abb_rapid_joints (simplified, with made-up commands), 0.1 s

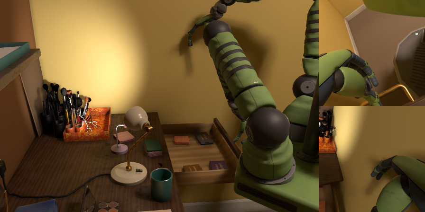R joints -6 1 11 107 -38 46 31, 562 -220 494, 0 0 -100, 100 0 0, 118, tips 15 -28 141, 23 110 144, 6 110 144. L joints -39 63 13 110 -6 21 -79, 311 -199 60, 17 17 -97, 68 69 24, 35, tips 14 -14 147, 23 -63 144, 6 -64 144. Torso joints 387. Camera -180 1053 765, 58 -73 -38, -78 -62 1
T_ROB_R: MoveAbsJ [-5.6,0.8,11.4,106.8,-37.8,45.7,30.6], v10, fine, tool0;
T_ROB_R: g_MoveTo 118.1;
T_ROB_R: Set_thumb [15.1,-27.7,140.8];
T_ROB_R: Set_index [23.2,110.2,143.8];
T_ROB_R: Set_middle [6.2,110.4,143.8];
T_ROB_L: MoveAbsJ [-39.4,62.8,12.9,109.6,-6.0,21.4,-79.2], v10, fine, tool0;
T_ROB_L: g_MoveTo 34.7;
T_ROB_L: Set_thumb [14.4,-13.7,146.7];
T_ROB_L: Set_index [22.8,-62.7,143.6];
T_ROB_L: Set_middle [6.2,-64.1,143.6];
Set_torso [386.8];

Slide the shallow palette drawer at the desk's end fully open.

T_ROB_L: MoveAbsJ [-38.5,55.1,12.0,113.7,-4.8,19.8,-76.4], v400, fine, tool0;
T_ROB_L: g_MoveTo 37.0;
T_ROB_L: Set_thumb [14.4,-14.3,146.2];
T_ROB_L: Set_index [23.4,-66.7,143.7];
T_ROB_L: Set_middle [6.5,-66.0,143.7];
